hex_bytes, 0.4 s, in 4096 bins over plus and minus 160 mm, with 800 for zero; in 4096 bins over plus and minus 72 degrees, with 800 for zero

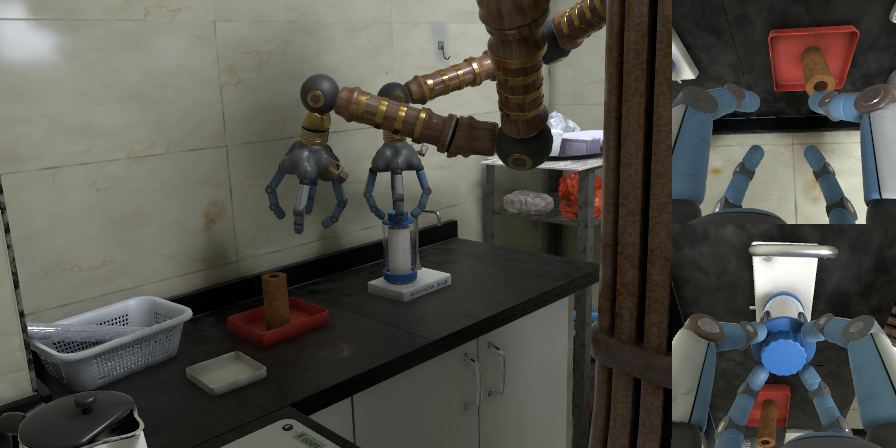R 138 336 1618, 0 100 0, -3 0 -100, 61, tips 0 -40 179, 41 0 179, 0 41 179, -41 0 179. L -90 293 1422, -20 94 26, -16 23 -96, 82, tips 0 51 179, 50 0 179, 0 -50 179, -50 0 179. Camera 551, -1 22 98, 100 6 0

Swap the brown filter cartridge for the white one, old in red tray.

8008037FB8057F93D7BD28008407FF77F8008017FF7B57FF8807F880B80080080080080080094C800800800800800800800800800800800800
